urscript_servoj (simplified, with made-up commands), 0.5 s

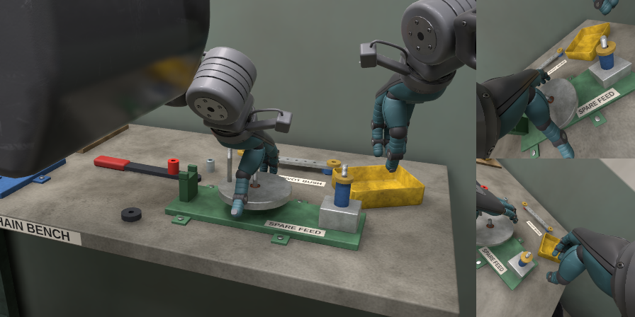R joints 18 65 -34 124 44 -61 32, 475 -258 125, 0 0 -100, 95 30 0, 38, tips 15 21 124, 21 73 125, 4 74 125, -12 74 121. L joints 59 13 -95 100 21 -85 93, 445 -71 41, 0 1 -100, -100 1 0, 96, tips 15 34 108, 21 -127 109, 4 -128 110, -12 -128 106. Torso joints 463. Base. Camera -218 -278 383, 87 31 -38, 34 -94 1
right: servoj([0.3225, 1.1258, -0.5959, 2.1692, 0.7693, -1.0577, 0.5635])
right: rq_move(155)
right: set_thumb([0.015, 0.021, 0.124])
right: set_index([0.021, 0.073, 0.125])
right: set_middle([0.004, 0.074, 0.125])
right: set_ring([-0.012, 0.074, 0.121])
left: servoj([1.0383, 0.2270, -1.6659, 1.7481, 0.3740, -1.4922, 1.6301])
left: rq_move(0)
left: set_thumb([0.015, 0.034, 0.108])
left: set_index([0.021, -0.127, 0.109])
left: set_middle([0.004, -0.128, 0.110])
left: set_ring([-0.012, -0.128, 0.106])
set_torso([0.463])
set_base([0.000, 0.000, 0.0000])

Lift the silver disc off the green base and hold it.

right: rq_move(154)
right: set_thumb([0.015, 0.020, 0.124])
right: set_index([0.021, 0.074, 0.125])
left: servoj([1.0327, 0.2269, -1.6694, 1.7422, 0.3676, -1.4860, 1.6319])
left: set_thumb([0.015, 0.024, 0.117])
left: set_index([0.021, -0.116, 0.118])
left: set_middle([0.004, -0.116, 0.120])
left: set_ring([-0.012, -0.118, 0.115])
set_base([0.000, 0.000, 0.0001])
